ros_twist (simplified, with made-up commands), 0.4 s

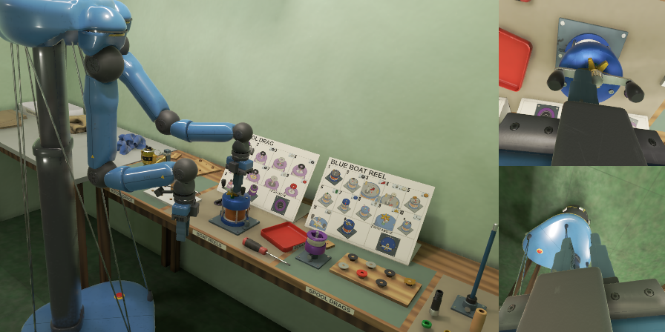R 322 -382 126, -1 1 -100, -35 -94 0, 24. L 546 -121 165, -2 -2 -100, -65 76 -1, 0. Base. Camera 212 -1618 862, 23 90 -36, 97 -21 8

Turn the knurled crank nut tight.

right_twist: {linear: {x: -0.009, y: 0.010, z: 0.008}, angular: {x: -0.01, y: -0.01, z: 0.00}}
right_gripper: {position: 0.024}
left_twist: {linear: {x: -0.035, y: -0.029, z: 0.000}, angular: {x: 0.01, y: -0.01, z: 0.01}}
left_gripper: {position: 0.000}
cmd_vel: {linear: {x: 0.000, y: 0.003}, angular: {z: 0.009}}
